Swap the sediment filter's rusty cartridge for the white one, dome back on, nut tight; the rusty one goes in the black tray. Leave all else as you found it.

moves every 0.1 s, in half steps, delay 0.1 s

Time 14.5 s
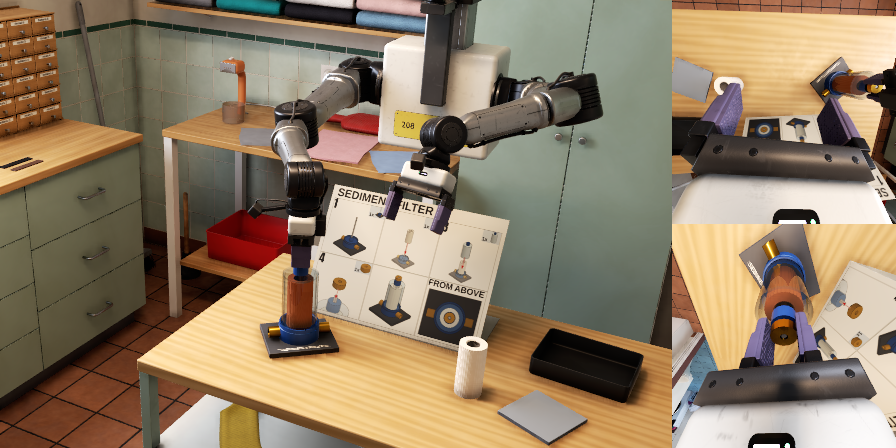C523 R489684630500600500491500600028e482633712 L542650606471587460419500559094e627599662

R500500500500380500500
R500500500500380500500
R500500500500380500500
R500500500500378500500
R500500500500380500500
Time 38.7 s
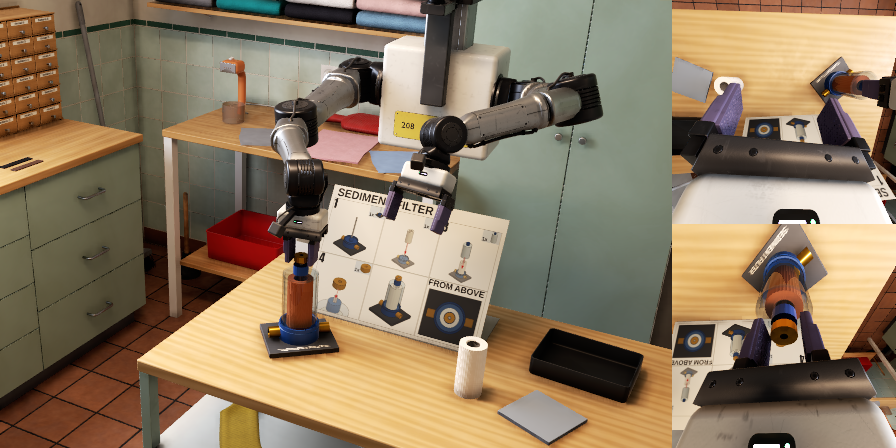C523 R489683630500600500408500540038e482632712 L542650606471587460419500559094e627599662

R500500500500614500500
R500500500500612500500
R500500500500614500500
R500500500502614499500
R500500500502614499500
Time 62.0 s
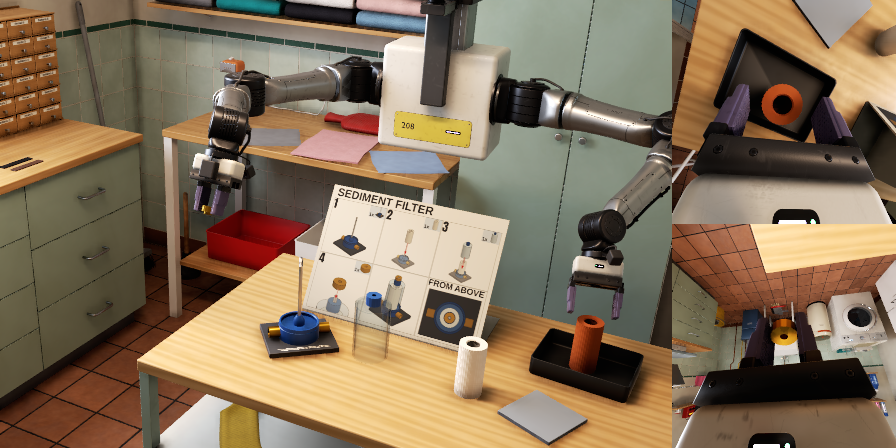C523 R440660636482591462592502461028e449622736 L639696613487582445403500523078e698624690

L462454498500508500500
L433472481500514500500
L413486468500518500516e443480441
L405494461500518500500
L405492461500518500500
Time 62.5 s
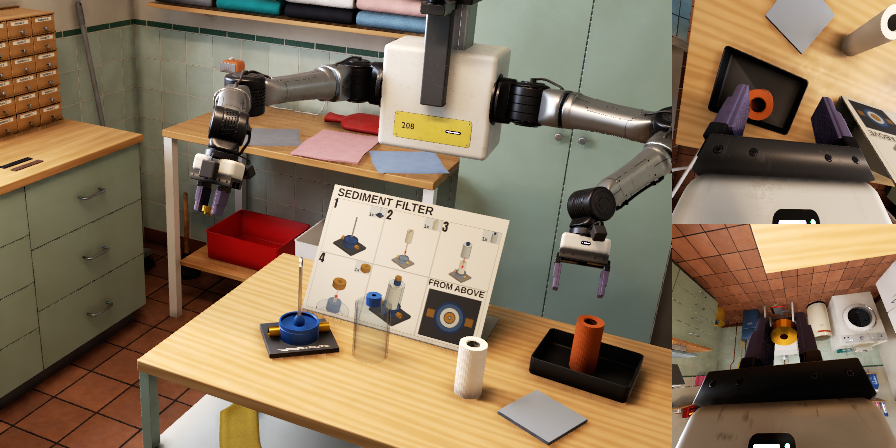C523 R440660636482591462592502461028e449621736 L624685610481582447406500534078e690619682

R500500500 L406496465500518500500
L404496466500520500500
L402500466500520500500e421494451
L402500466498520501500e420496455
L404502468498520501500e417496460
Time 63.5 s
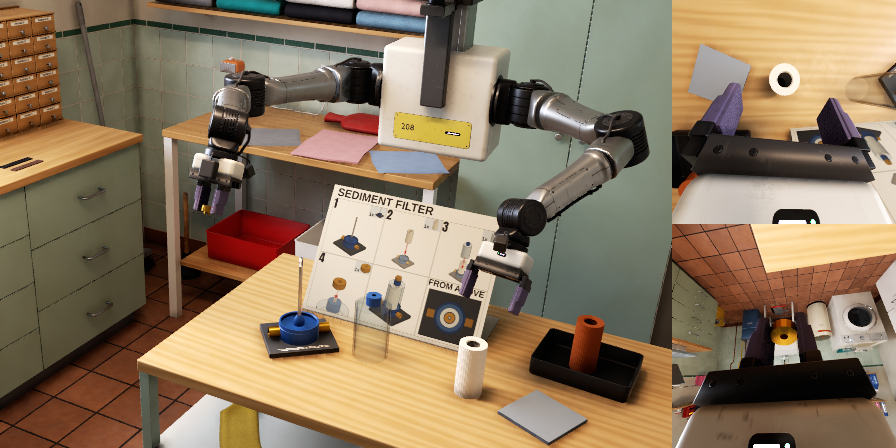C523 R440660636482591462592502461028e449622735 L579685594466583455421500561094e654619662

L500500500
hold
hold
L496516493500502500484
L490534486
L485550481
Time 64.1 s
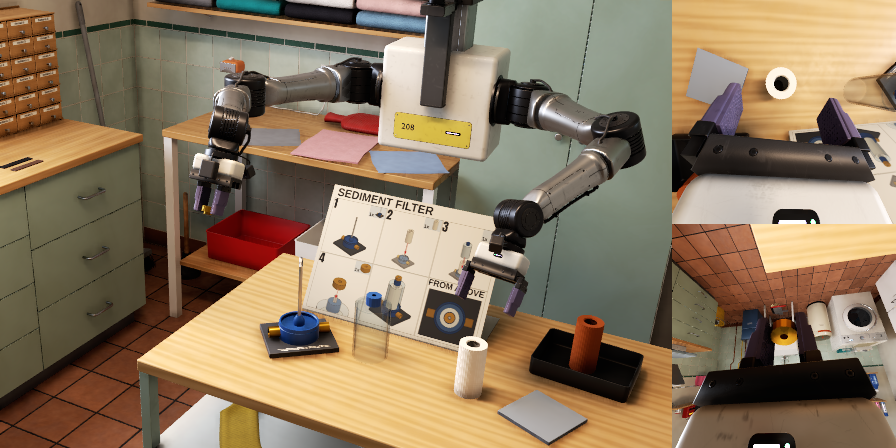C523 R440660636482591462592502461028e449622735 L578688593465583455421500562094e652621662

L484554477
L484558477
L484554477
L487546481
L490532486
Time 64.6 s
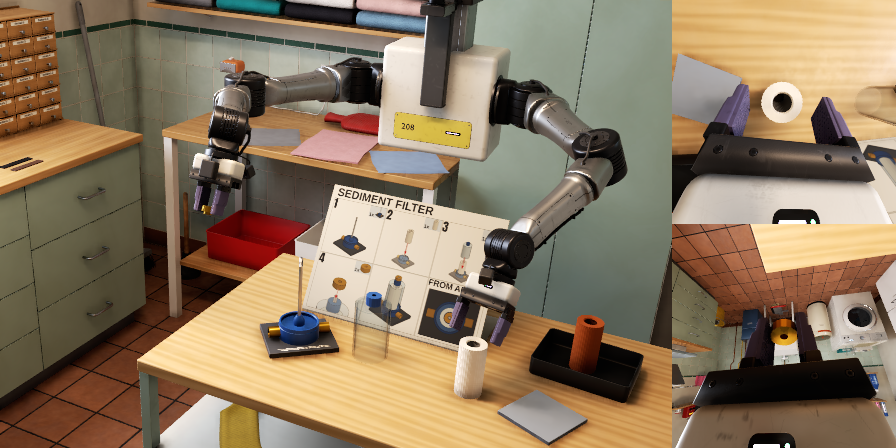C523 R440660636482591462592502461028e449622735 L574701587465583456421500562078e644630660

L496516493
hold
hold
hold
L500500500500500500460
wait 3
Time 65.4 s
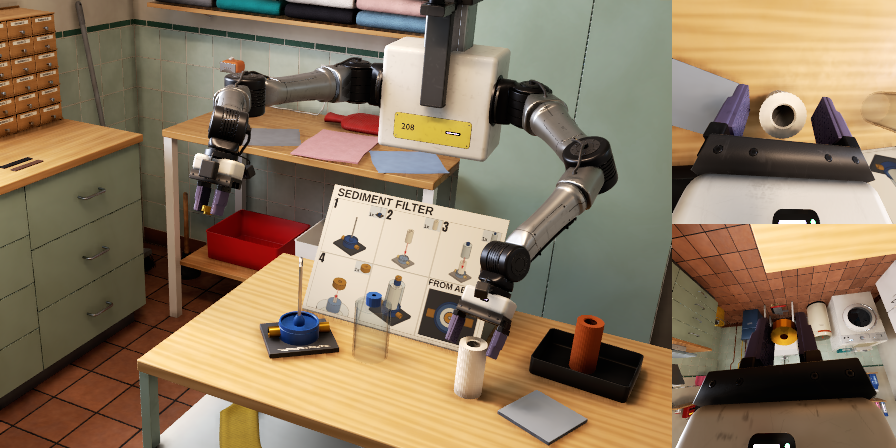C523 R440660636482591462592502461028e449622735 L573705585465583455421500562078e641633660

hold
hold
hold
hold
hold
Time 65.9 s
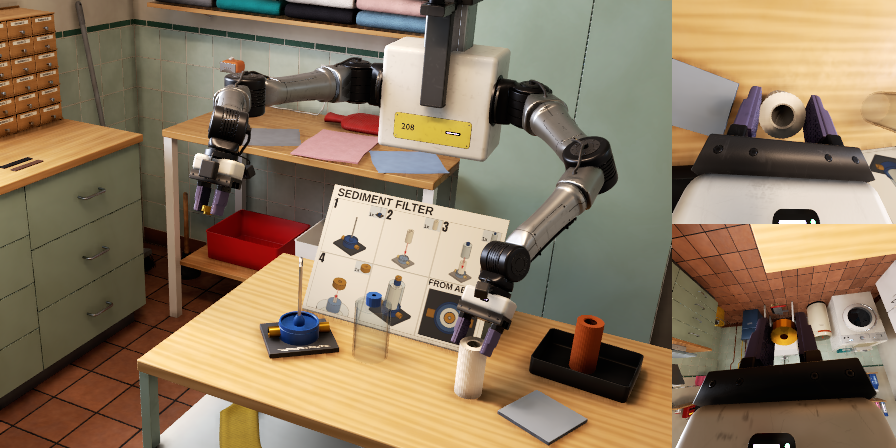C523 R440660636482591462592502461028e449622735 L573705585465583455421500562052e641633660

hold
L500470500
L498438501e512460499
L494412502e517442502
L485408506500502500500
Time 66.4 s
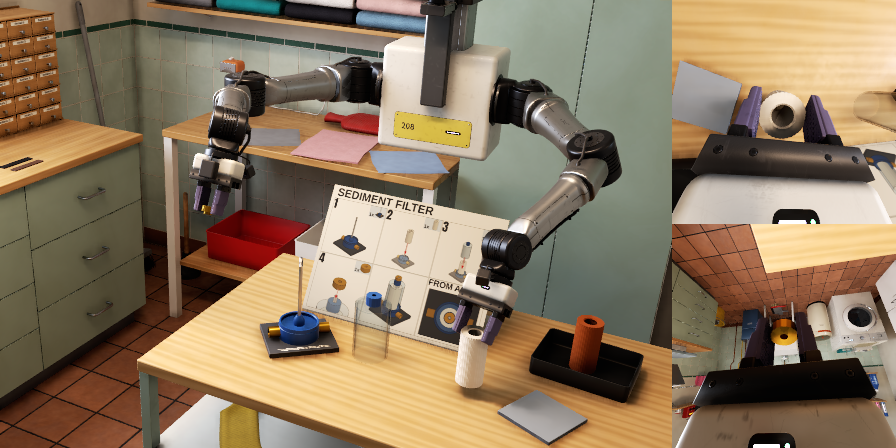C523 R440660636482591462592502461028e449622735 L573696586465582455421500562051e642629660

L462420519500506500500
L438434531501510502500
L420446540500512500500
L414450544500512500500
L413450544500512500500
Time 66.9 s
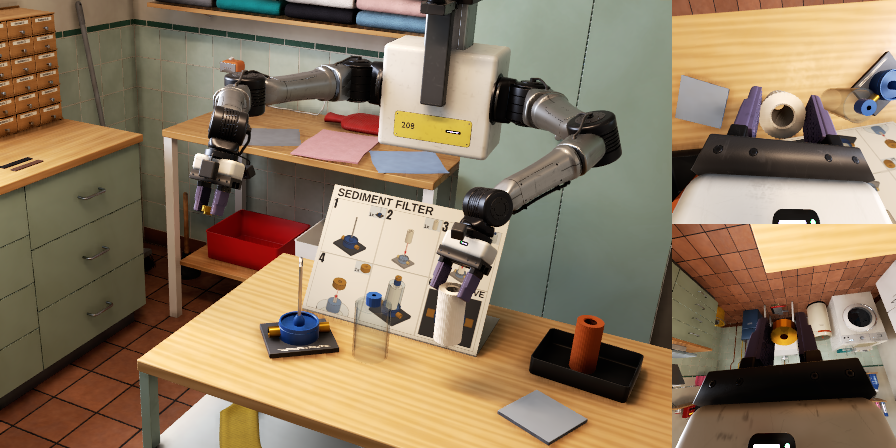C523 R440660636482591462592502461028e449621735 L556676594461582458427500568051e638617659

L412452542500512500500e448468499
L412452542500514500500
L413452544500514500500
L414452544500512500500
L414452544500512500500
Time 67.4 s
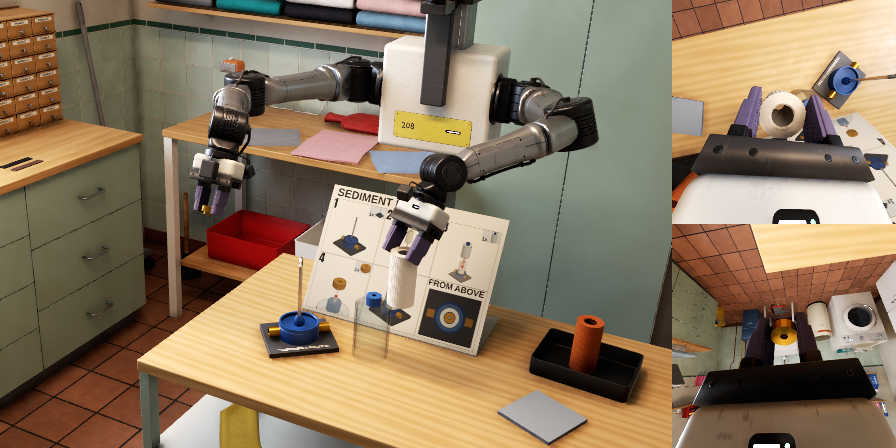C523 R440660636482591462592502461028e449621735 L535665605457582463435500576051e627611659

L413452544501512502500
L413452544501514502500
L414454544500514500500
L414456544500512500500
L416468541500510500500
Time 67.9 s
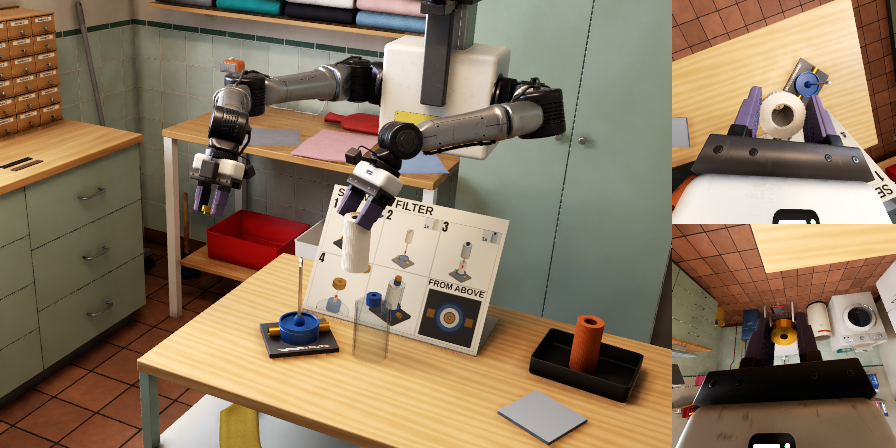C523 R440660636482591462592502461028e449621735 L511652616453582468444500583051e610607661

L418482541500506500500
L422500540498504501500
L426512539
L442516530
L460512521e459504517
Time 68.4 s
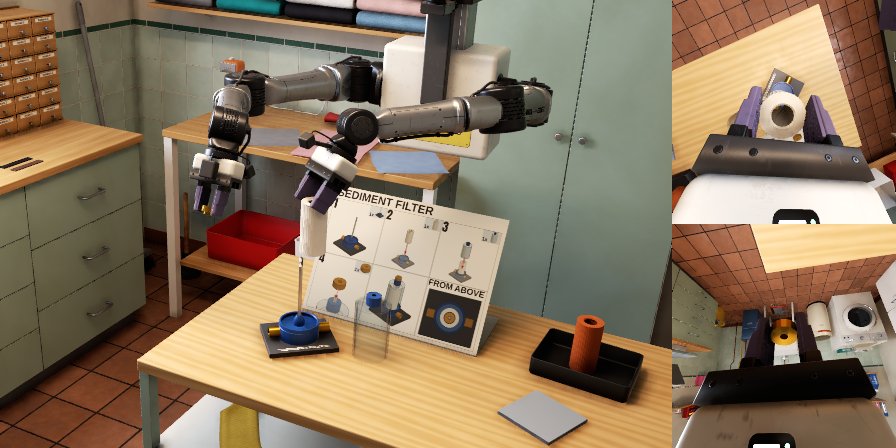C523 R440660636482591462592502461028e449621735 L490651627451582470448500586051e591607667

L480506510e478500510
Le493498504
hold
hold
L500514500
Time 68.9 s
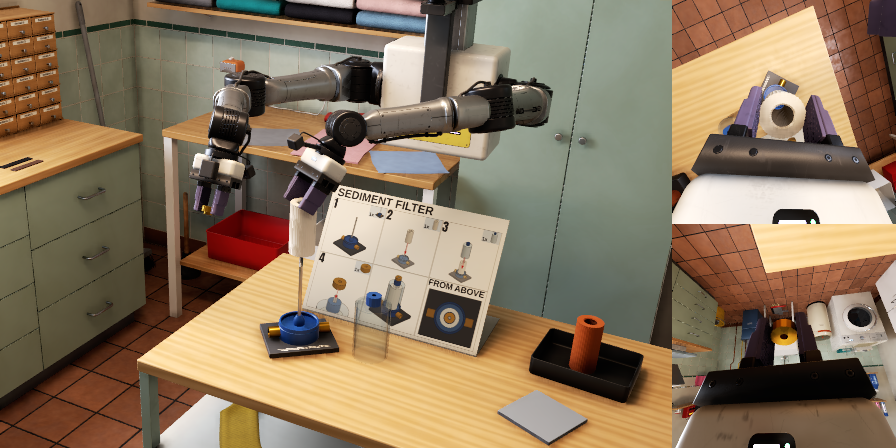C523 R440660636482591462592502461028e449622735 L486652629451582470448500585051e586608670

L500532500
L500554500
L500566500
L500582500
L500590500
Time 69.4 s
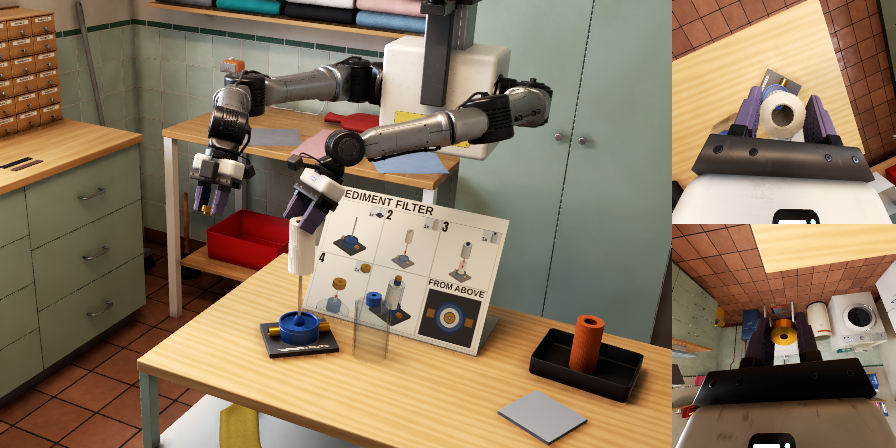C523 R440660636482591462592502461028e449622735 L486664628451582470448500585051e585613669

L500594500
L500592500
L500578500
L500560500
L500542500
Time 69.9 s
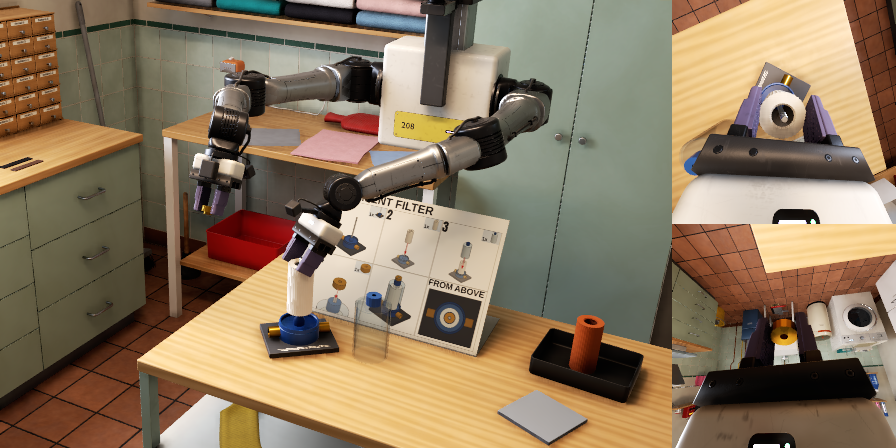C523 R440660636482591462592502461028e449622735 L486688629451582470448500585051e583627670

L500530500
L502522499
L500516500
L500508500
hold
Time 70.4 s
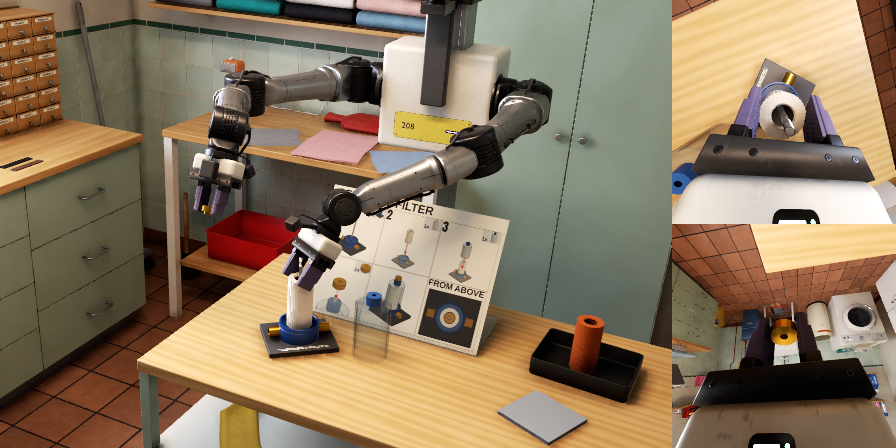C523 R440660636482591462592502461028e449622735 L486695629451582470448501585051e581632671

hold
L500500500502500499525
hold
hold
hold
hold
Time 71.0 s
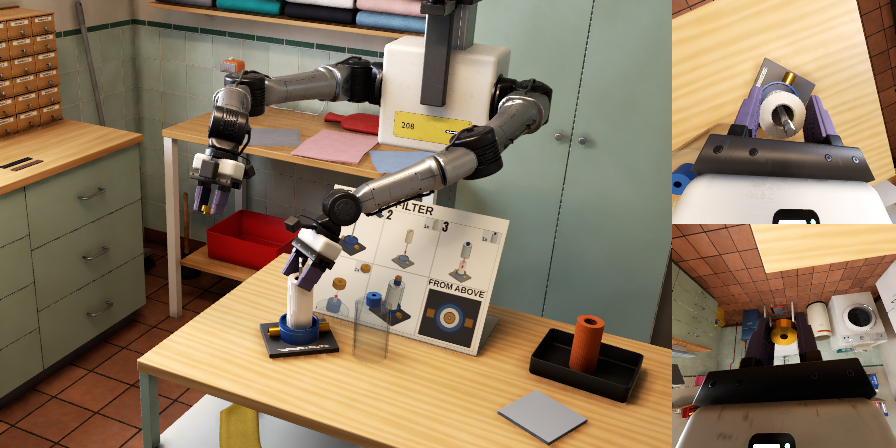C523 R440660636482591462592502461028e449622735 L486695629452582471448500585053e581632671

hold
hold
hold
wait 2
L507476502
L512452505
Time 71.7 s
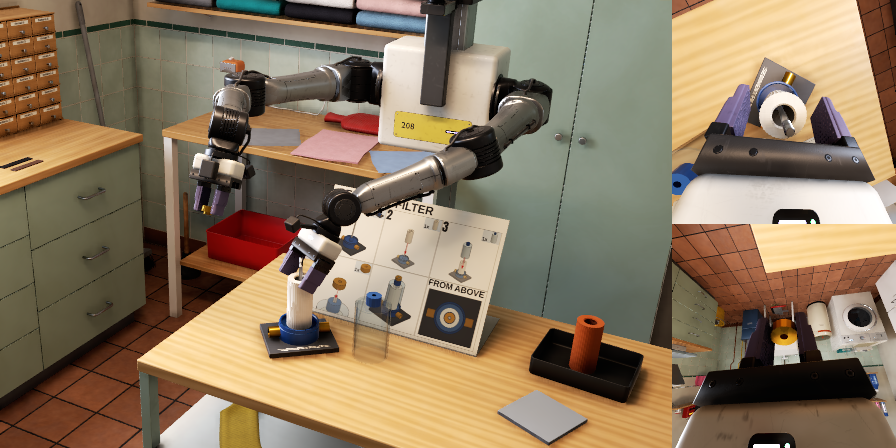C523 R440660636482591462592502461028e449622735 L486694629452583471448500585076e582631670

L517430508
L520424511500500500500
L527424509500498500500e535432484
L540434504502492499518e541436485
L566460491503482497500
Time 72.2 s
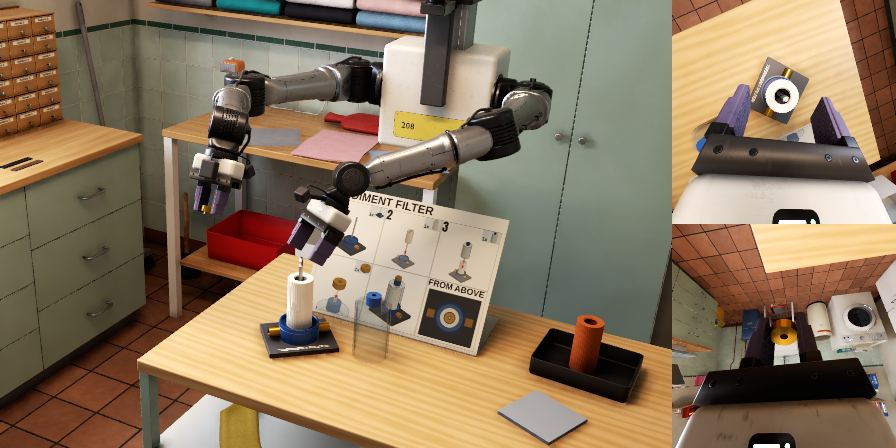C523 R440660636482591462592502461028e449622735 L492676631452582470447500585076e592615666

L590488480503472495500
L600512477503466495500
L600526477503466497500
L595542476505468497500
L587550479505470497500
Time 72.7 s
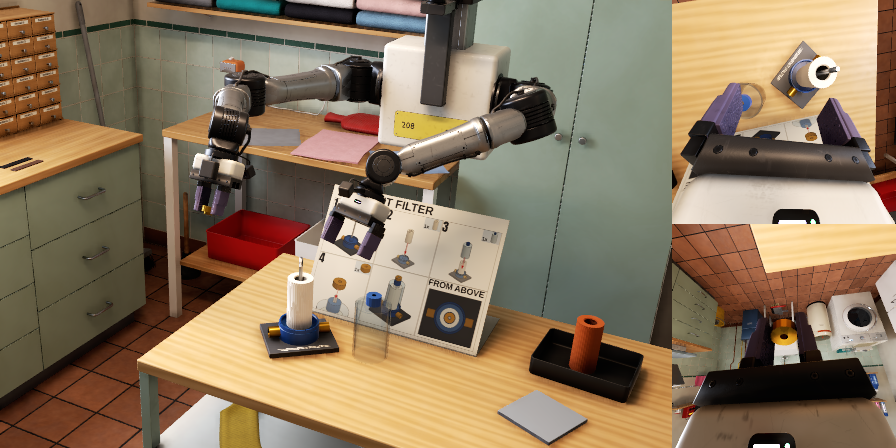C523 R440660636482591462592502461028e449621735 L516676626464584460426500567094e610609661

L570544483503476497500e535506493
L549530489501484498500
L525516493
hold
hold
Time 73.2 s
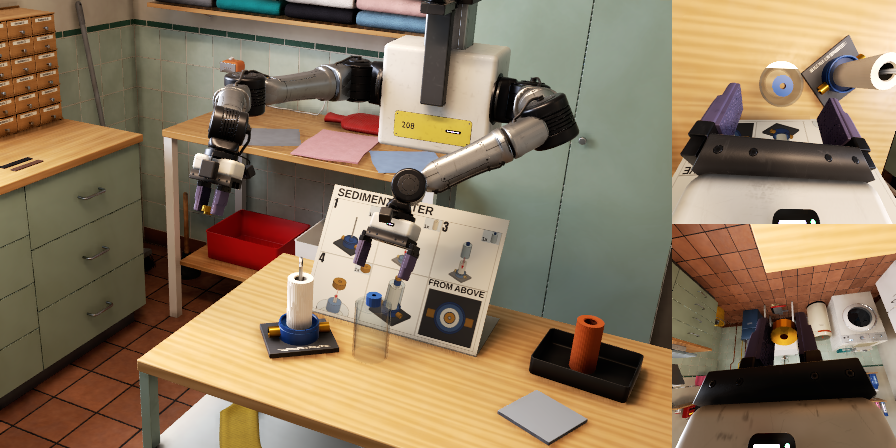C523 R440660636482591462592502461028e449621735 L530684623472586457416500555094e615611660

hold
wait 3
L498498501
hold
hold
hold
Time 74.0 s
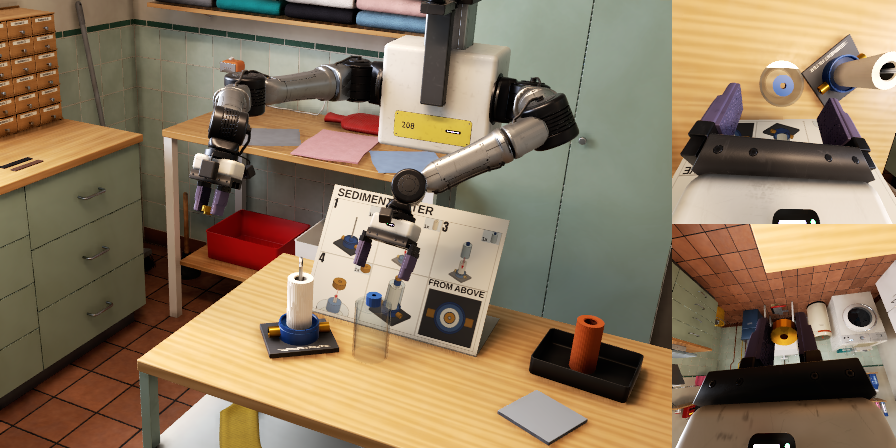C523 R440660636482591462592502461028e449621735 L530684623472586457416500555094e615611660

L497518495
L493536489
L490550484
L487556483
L487560483
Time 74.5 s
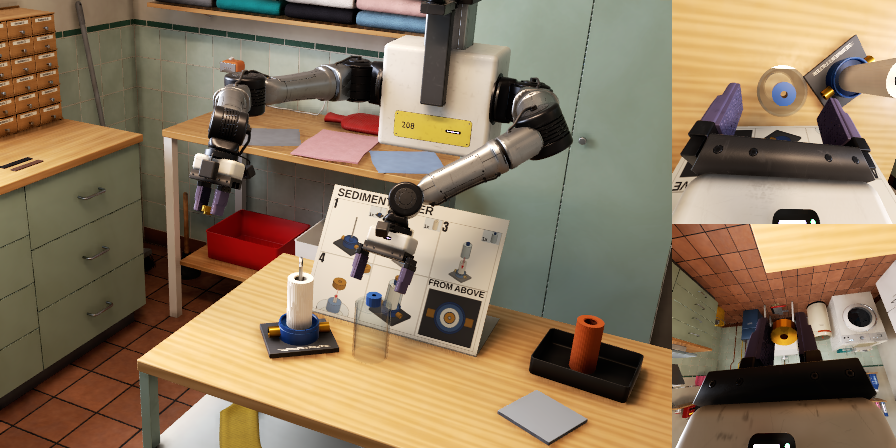C523 R440660636482591462592502461028e449621735 L528692620472586457416500555094e613615660

L487558483
L490546486
L493532489e478520504
L497516495
hold
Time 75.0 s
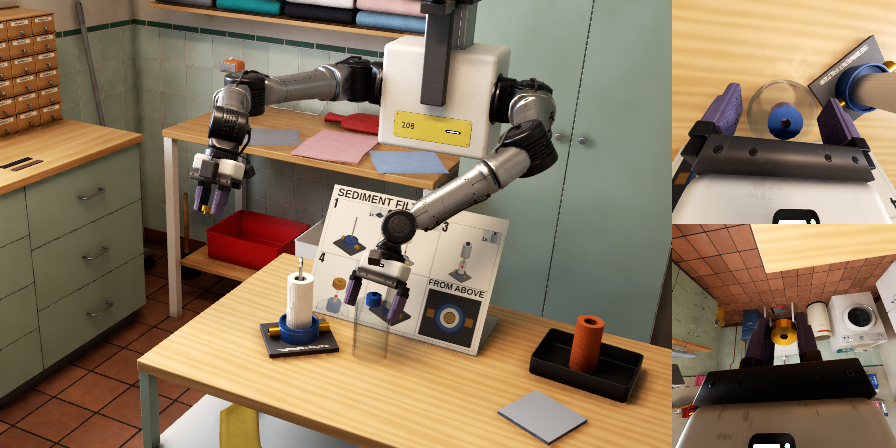C523 R440660636482591462592502461028e449621735 L525705617472586457416500555094e606626661

hold
hold
L500500500500500500466
hold
hold
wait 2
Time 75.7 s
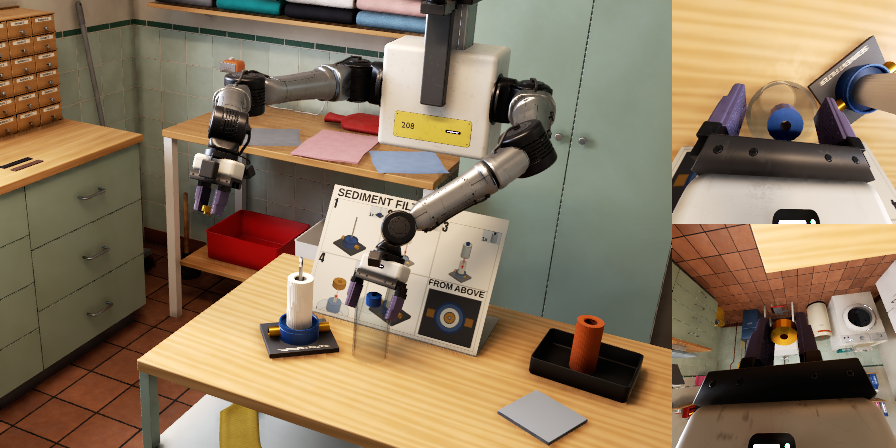C523 R440660636482591462592502461028e449621735 L526705617472586457416500555081e606626661

hold
hold
hold
L500472500
L498442501
L492414500500502500500
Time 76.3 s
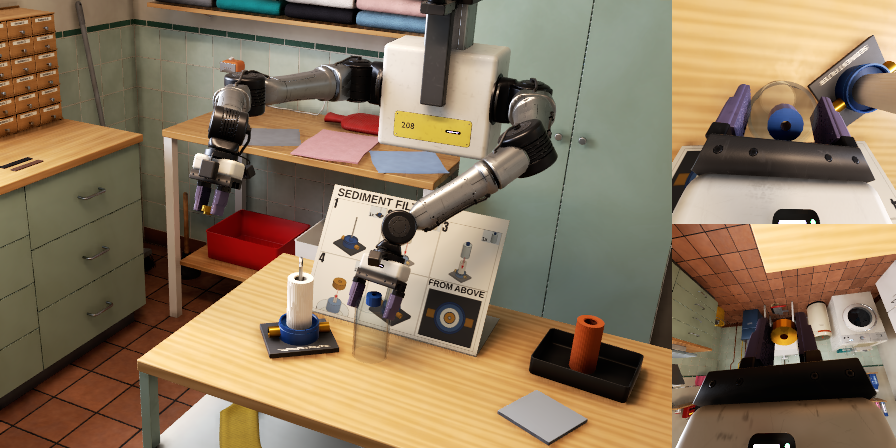C523 R440660636482591462592502461028e449621735 L526701617472586457416500555075e607622660

L483406505500506500500
L471402508500510500500
L466404511500512500500
L461404510500514500500e486452510
L462406512500514500500e482454511
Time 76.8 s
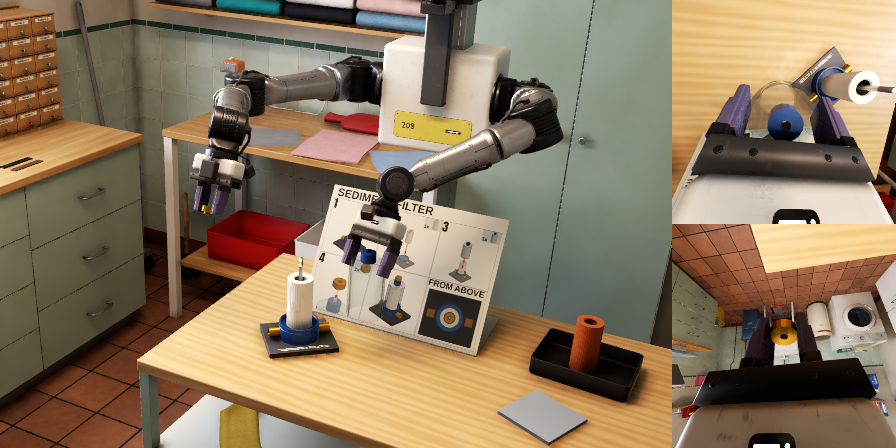C523 R440660636482591462592502461028e449621735 L520678618469586459420500560075e608612661

L462404512500514500500e482460511
L461406510500514500500e483464513
L458416511500514500500
L454430514500512500500
L445456517500508500500
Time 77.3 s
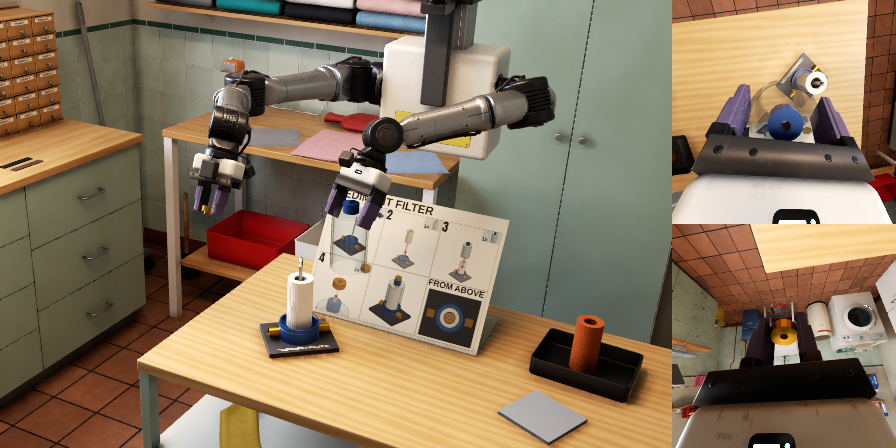C523 R440660636482591462592502461028e449622735 L509652622464586464430500571075e601601665

L435482520
L427504522
L427512522
L443514518
L460510513
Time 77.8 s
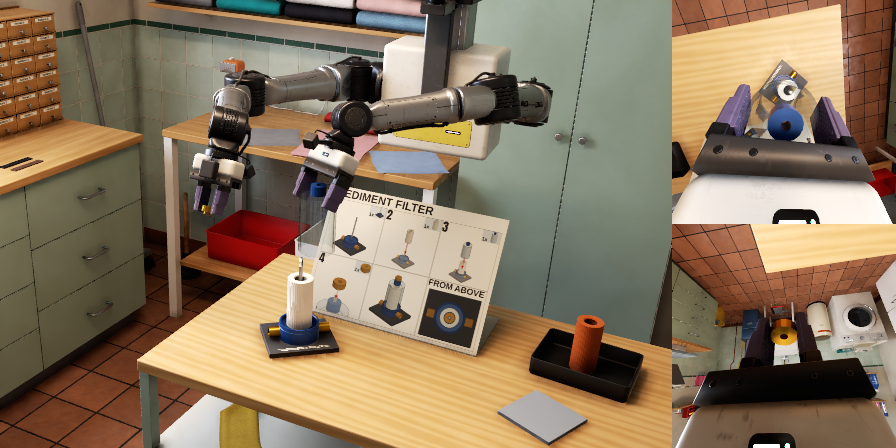C523 R440660636482591462592502461028e449622735 L491650627463586465431500573075e583604672

L481504505
hold
hold
L500500500500502500500
hold
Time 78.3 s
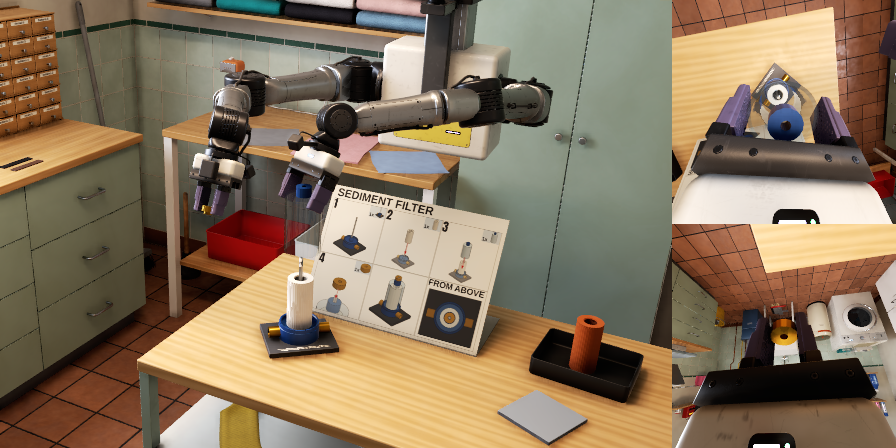C523 R440660636482591462592502461028e449622735 L487651628463586465431500573075e580605673

hold
L499524498
L499552498
L500576500
L501588502
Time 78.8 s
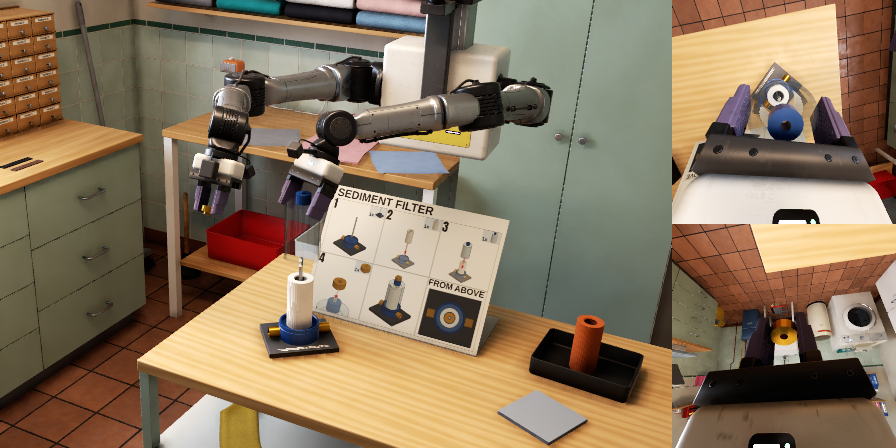C523 R440660636482591462592502461028e449622735 L487658628463586465432500573075e580611672

L500592500
L500588500
L500574500
L500558500
L500542500
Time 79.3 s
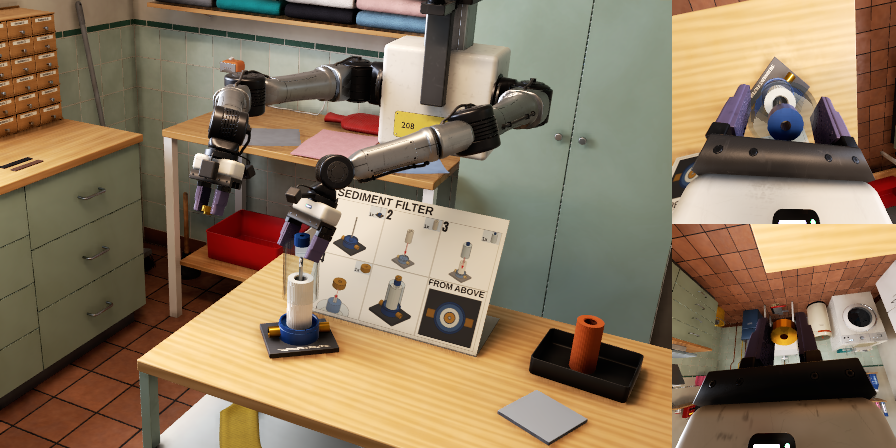C523 R440660636482591462592502461028e449622735 L487679628463586465432500573075e579621672

L500532500
L500526500
L500526500
L500528500
L500528500
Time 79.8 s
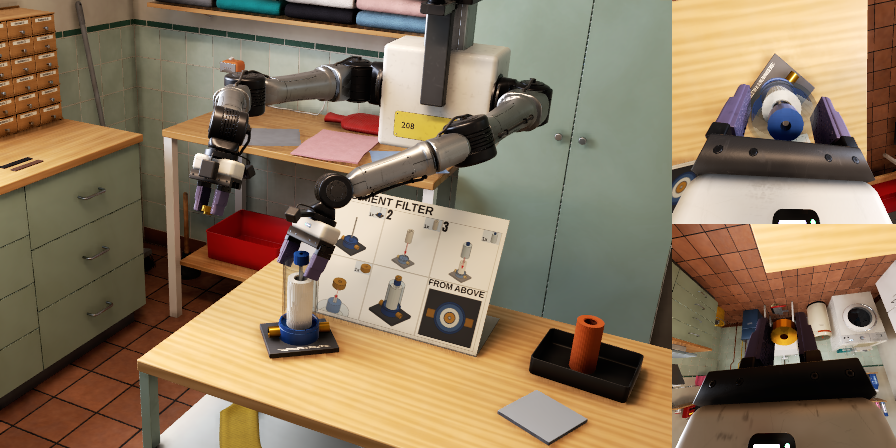C523 R440660636482591462592502461028e449622735 L487689628463586465432500573075e577627673

L500522500
L500514500
hold
L499500498
hold
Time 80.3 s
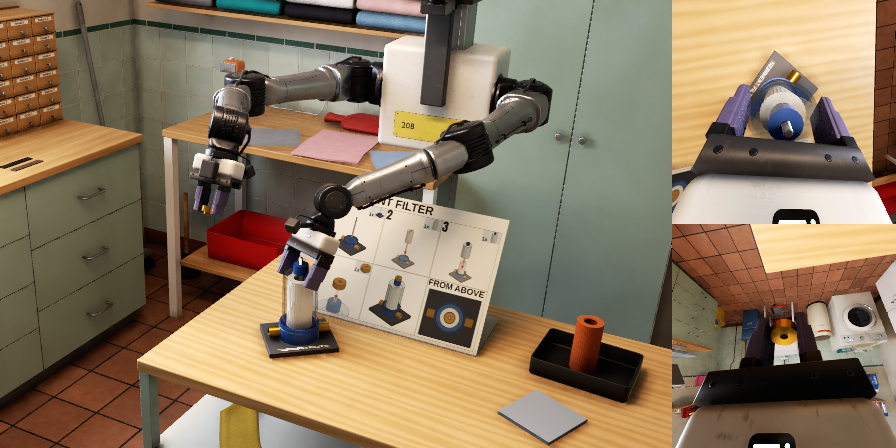C523 R440660636482591462592502461028e449622735 L487694628463586465432500573075e576630674

L500500500
L500500500500500500519
hold
hold
hold
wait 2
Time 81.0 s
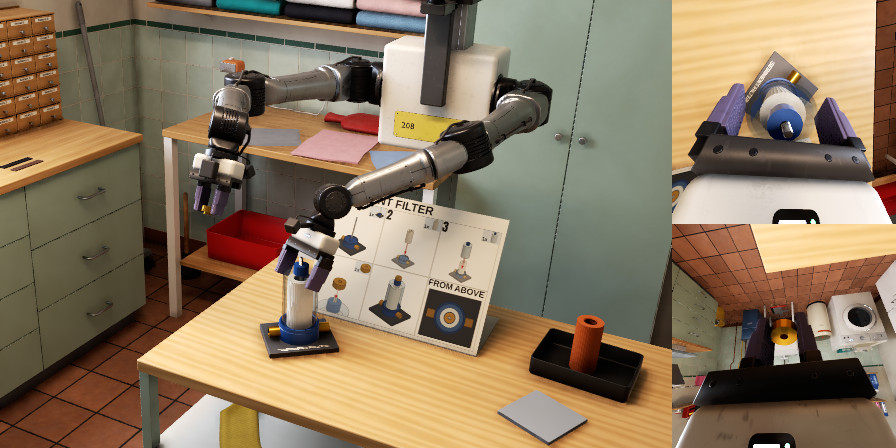C523 R440660636482591462592502461028e449622735 L487694628463586465432500573091e576630674

hold
hold
L505476505
R504500499500502500500 L511448510e521448484
R520502497503506497500 L515426510
R540508493509508494500 L521420515
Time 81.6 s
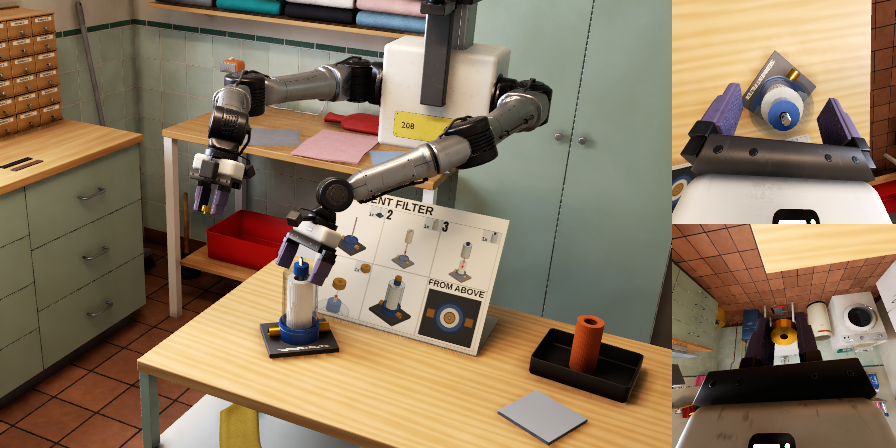C523 R441660636481591462591502459028e449622735 L488687629463586465432500573094e580621671

R562512492511512489500 L535422515500498500500
R576516490515516486500 L551430513500494500500
R582516490517518485500 L574440513500492500500
R582516490517518485500 L592450512502490499500
R582516490517518485500 L600454510502488499500
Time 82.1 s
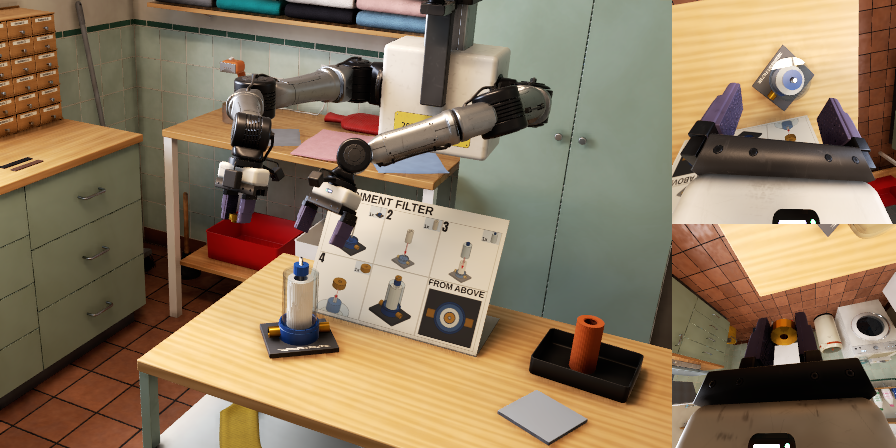C523 R456664634487596475586498449028e457622727 L499669633464586463429500571094e593607667

R582516490517518487500 L600454510501488498500
R582514490518520489500 L600454510501488498500e592446496
R582514490518520489500 L601454512502488499500e594450502
R578516491518518489500 L601454512502488499500e595456506
R570518491516516491500 L598458511501488498500e591464509
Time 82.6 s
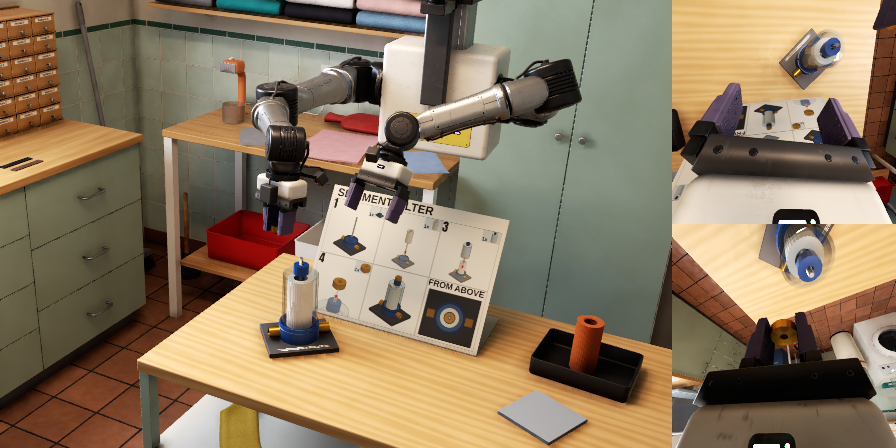C523 R479668632496600492575498434028e471623717 L526656636468586460422500563094e618592664

R544518494509510495500 L579464508501492498500e573476509
R518518497503504497500 L555474506502494499500e552486509
L528488503e527490507
R500502500 L508496500e507494502
hold
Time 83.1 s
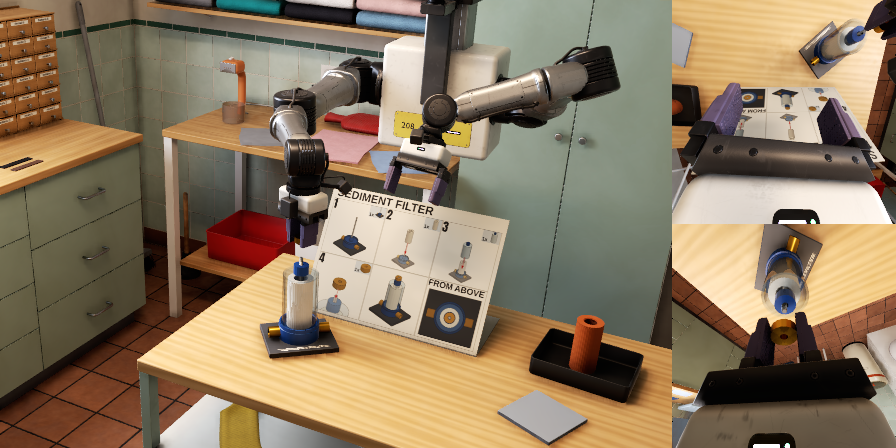C523 R489672631500600500570500428028e480626712 L544648639471586459418500557094e635585667

hold
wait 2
L500500500
hold
R500502500
R500514500
